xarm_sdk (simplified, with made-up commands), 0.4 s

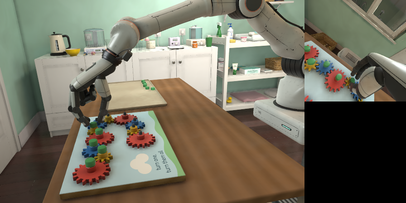R 876 70 71, -1 0 -100, 100 4 -1, 22, tips 22 45 176, 34 89 178, 8 88 177, -14 61 83, -32 59 76. Base. Camera 797 786 348, -15 -94 -31, -98 18 -5
arm.set_servo_cartesian([875.5, 69.6, 70.8, -179.7, 0.1, 92.2])
arm.set_gripper_position(139)
arm.move_thumb(21.6, 44.9, 176.0)
arm.move_index(33.8, 88.9, 178.0)
arm.move_middle(8.2, 88.1, 177.3)
arm.move_ring(-14.4, 60.8, 83.3)
arm.move_little(-31.8, 59.0, 75.5)
base.move(0.0, 0.0, 0.0)

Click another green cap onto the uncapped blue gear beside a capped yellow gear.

arm.set_servo_cartesian([852.0, 13.6, 91.1, -179.8, 0.0, 89.9])
arm.set_gripper_position(158)
arm.move_thumb(21.7, 43.8, 176.2)
arm.move_index(33.8, 89.3, 178.2)
arm.move_middle(8.6, 89.3, 177.6)
arm.move_ring(-14.3, 57.0, 91.6)
arm.move_little(-29.8, 56.1, 83.6)
base.move(0.0, 0.1, 0.0)
